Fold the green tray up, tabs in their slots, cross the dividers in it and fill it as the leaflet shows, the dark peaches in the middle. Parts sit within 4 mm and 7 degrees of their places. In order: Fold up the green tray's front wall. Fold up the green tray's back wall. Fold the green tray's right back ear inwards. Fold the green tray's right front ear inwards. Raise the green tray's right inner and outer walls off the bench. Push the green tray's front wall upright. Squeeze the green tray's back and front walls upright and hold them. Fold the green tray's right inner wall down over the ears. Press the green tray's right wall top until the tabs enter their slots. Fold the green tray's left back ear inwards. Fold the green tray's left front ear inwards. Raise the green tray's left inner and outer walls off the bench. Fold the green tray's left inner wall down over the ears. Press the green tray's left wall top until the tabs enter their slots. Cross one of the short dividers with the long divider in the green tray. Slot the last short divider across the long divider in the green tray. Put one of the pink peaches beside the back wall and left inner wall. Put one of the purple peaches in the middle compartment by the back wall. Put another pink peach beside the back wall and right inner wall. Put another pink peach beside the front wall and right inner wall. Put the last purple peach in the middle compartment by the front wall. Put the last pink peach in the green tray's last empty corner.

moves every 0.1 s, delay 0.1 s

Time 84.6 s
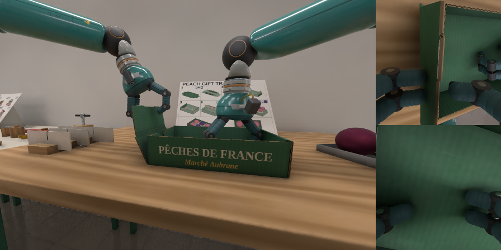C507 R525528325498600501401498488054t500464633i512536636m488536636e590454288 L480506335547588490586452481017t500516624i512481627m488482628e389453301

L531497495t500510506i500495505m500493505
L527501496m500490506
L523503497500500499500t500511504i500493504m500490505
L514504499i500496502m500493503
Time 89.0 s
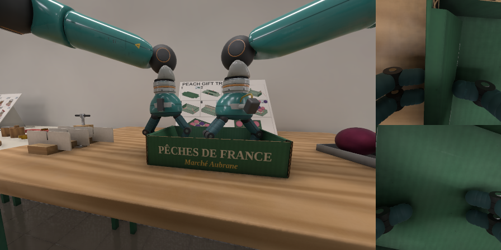C507 R525528325498600501401498488055t500464634i512536636m488537636e590454288 L485527336505600499598495480025t500522629i512481630m488481630e413451315

L494500503499500496500t500494498
L496501502499500496500t500492497i500504499m500504499
L497501502499500497500t500491496i500504499m500504499
Rm500505503 Lt500491496i500504499m500504499
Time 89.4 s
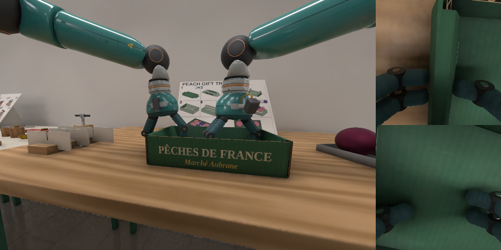C507 R525528325499600501401499488055t500464634i512536636m488537636e590454288 L485526337512599498597488480021t500522630i512484629m488484629e409452314

Rt500495502 Lt500490495i500504499m500504499
R500501502500500500500i500511502 L500501502t500489495i500505499m500505499
Lt500488494
Rt500498501i500505500m500503501 L499501501i500506498m500506498
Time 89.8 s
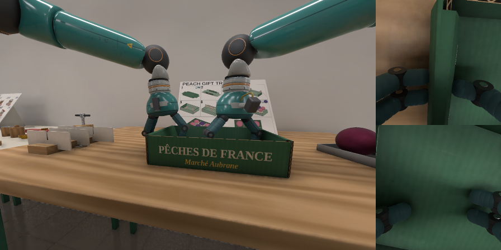C507 R525527326498600501401498487063t500461635i512543638m488540638e590454287 L485526337512599498597488479019t500521630i512484629m488484629e409452314

Ri500497499m500501500 Lt500488493i500507497m500507497
R500503500t500500501i500494499m500500499 Lt500487493i500508497m500508497
R500505499i500493499m500500501
R500512498499501498500t500503500i500493500m500497500 Lt500486492i500509496m500509496
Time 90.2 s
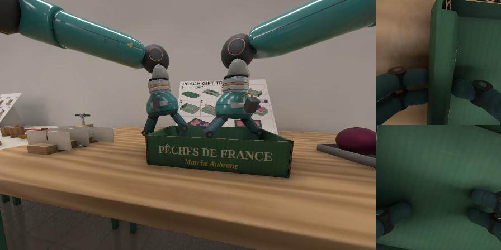C507 R525527326499600501401499487061t500462635i512541637m488539637e590454287 L485526337512599498597488479019t500520630i512484630m488484630e409452313

R500517496498501498500t500506500i500493501m500494500 L498502501500500498500
R501517496t500509499i500492500m500493500 L497502501498500493500
L496502501497500491500t500484491i500510496m500510496
R503517497t500506500i500495501 L496501501498500494500
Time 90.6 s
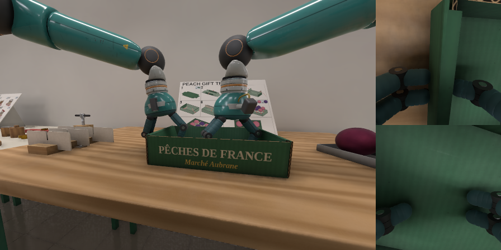C507 R524528326499600501401499488055t500465634i512537636m488537636e589454288 L485526337519598496596481480018t500521631i512486629m488485629e406453313

Rt500502500i500496501m500496501 Lt500483489i500509496
Rt500499501i500497501m500498501
Rt500498501i500498500 Lt500481488m500509496
Rt500498502m500499501 L498501500499499499500
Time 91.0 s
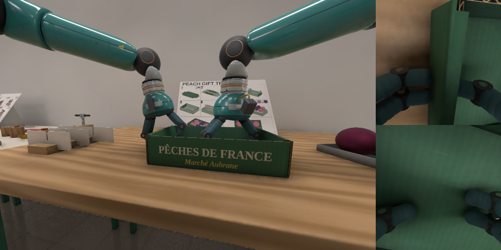C507 R524528325498600501401498488052t500467633i512536635m488535635e589454288 L485526337522597496595478479018t500521631i512486629m488486629e404454312

R505515497t500498502i500499501m500499501 L498501500499500497500t500480487i500510495m500510495
L498501500499500495500
Rt500497502m500499501 L498500500499500494500
L498500500498500494500
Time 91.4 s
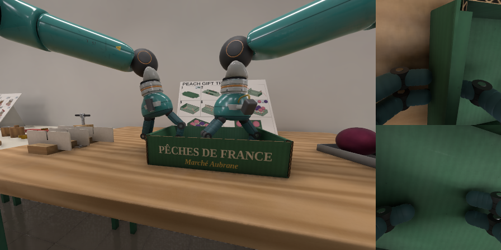C507 R524528325498600501401498488052t500467632i512536634m488536634e589454288 L485526337526596495594473480016t500520631i512487629m488486629e402454311

L498499501498500494500
Ri500499502m500500502 L499499501499499495500
Lt500483488i500511495m500511495
L500497500500500498500
